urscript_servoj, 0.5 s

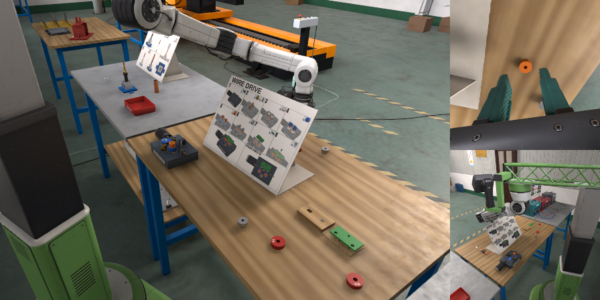R joints 4 66 92 68 -68 -80 7, 725 -376 94, 0 0 -100, 99 15 0, 40. Torso joints 595. Base. Camera -370 -784 695, 70 48 -52, 57 -82 0
servoj([0.0679, 1.1491, 1.6042, 1.1819, -1.1836, -1.3884, 0.1225])
rq_move(145)
set_torso([0.595])
set_base([0.000, 0.000, 0.0000])

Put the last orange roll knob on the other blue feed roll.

servoj([0.0936, 1.1038, 1.6304, 1.0976, -1.1652, -1.3158, 0.1575])
set_torso([0.597])
set_base([0.000, 0.000, -0.0001])
